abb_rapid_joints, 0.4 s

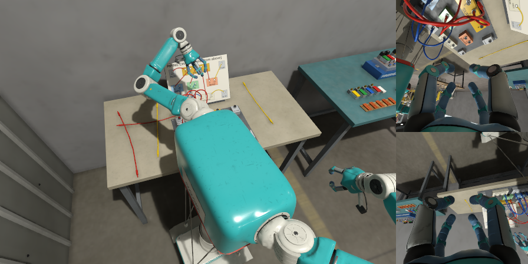R joints 93 81 -77 130 106 -53 -42, 384 -169 337, 22 48 -85, -39 84 38, 40, tips 0 -27 124, 27 0 124, 0 27 123, -27 0 123. L joints -45 66 77 104 120 -109 -95, 171 575 359, 35 -47 -81, 11 88 -46, 40, tips 0 27 123, 27 0 123, 0 -27 123, -27 0 123. Torso joints 553. Base. Camera -243 -281 1075, 26 56 -79, 91 -42 1
T_ROB_R: MoveAbsJ [92.8,81.2,-76.7,130.2,106.3,-53.1,-41.9], vmax, fine, tool0;
T_ROB_R: g_MoveTo 40.5;
T_ROB_R: Set_thumb [0.0,-27.2,123.6];
T_ROB_R: Set_index [27.2,0.0,123.6];
T_ROB_R: Set_middle [0.0,26.7,123.3];
T_ROB_R: Set_ring [-26.9,0.0,123.3];
T_ROB_L: MoveAbsJ [-45.3,66.3,76.6,103.6,120.0,-108.6,-95.3], vmax, fine, tool0;
T_ROB_L: g_MoveTo 40.2;
T_ROB_L: Set_thumb [0.0,26.8,123.1];
T_ROB_L: Set_index [26.7,0.0,123.2];
T_ROB_L: Set_middle [0.0,-26.8,123.2];
T_ROB_L: Set_ring [-26.6,0.0,123.2];
Set_torso [553.5];
Set_base [0.0,0.0,0.0];

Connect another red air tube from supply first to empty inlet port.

T_ROB_R: MoveAbsJ [92.9,81.2,-76.7,130.3,106.3,-53.2,-41.8], vmax, fine, tool0;
T_ROB_R: g_MoveTo 40.3;
T_ROB_R: Set_thumb [0.0,-27.9,124.2];
T_ROB_R: Set_index [27.4,0.0,123.8];
T_ROB_R: Set_middle [0.0,26.4,123.3];
T_ROB_R: Set_ring [-26.8,0.0,123.2];
T_ROB_L: MoveAbsJ [-47.9,66.3,75.8,100.6,119.6,-107.7,-99.9], vmax, fine, tool0;
T_ROB_L: g_MoveTo 40.5;
T_ROB_L: Set_thumb [0.0,27.5,123.3];
T_ROB_L: Set_index [26.6,0.0,123.3];
T_ROB_L: Set_middle [0.0,-27.0,123.1];
T_ROB_L: Set_ring [-26.6,0.0,123.1];
